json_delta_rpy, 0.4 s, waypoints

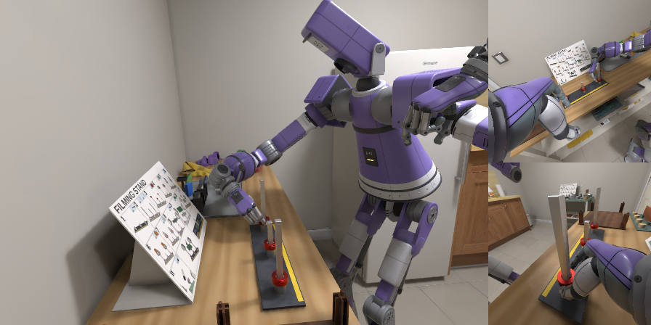R 438 -113 853, -56 16 -81, 26 97 1, 23, tips 15 21 125, 15 73 126, 6 43 74, -10 40 66. L 259 294 1163, -13 -22 -97, -86 50 0, 29, tips 15 -16 124, 15 -78 125, 7 -43 74, -10 -40 66. Base. Camera 858 626 1283, -43 -87 -25, -89 46 -6

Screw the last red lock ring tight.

{"right": {"position": {"x": -1.3, "y": -2.8, "z": -1.6}, "rotation": {"roll": -1.1, "pitch": 0.2, "yaw": -36.1}, "grip": 0.05, "thumb": {"thumb_x": 0.4, "thumb_y": 10.8, "thumb_z": -1.5}, "index": {"index_x": 1.5, "index_y": -13.4, "index_z": -2.7}, "middle": {"middle_x": 0.0, "middle_y": 0.0, "middle_z": -2.3}, "ring": {"ring_x": -0.2, "ring_y": 1.0, "ring_z": -2.5}}, "left": {"position": {"x": -0.6, "y": -0.3, "z": 0.2}, "rotation": {"roll": -0.1, "pitch": 0.0, "yaw": 0.0}, "thumb": {"thumb_x": -0.6, "thumb_y": 0.5, "thumb_z": 0.0}, "index": {"index_x": 0.0, "index_y": -0.1, "index_z": 0.0}, "middle": {"middle_x": 0.0, "middle_y": -0.3, "middle_z": -1.3}, "ring": {"ring_x": -0.2, "ring_y": 0.2, "ring_z": -0.8}}, "base": {"forward": -0.2, "left": -0.3, "turn_left": 0.0}}
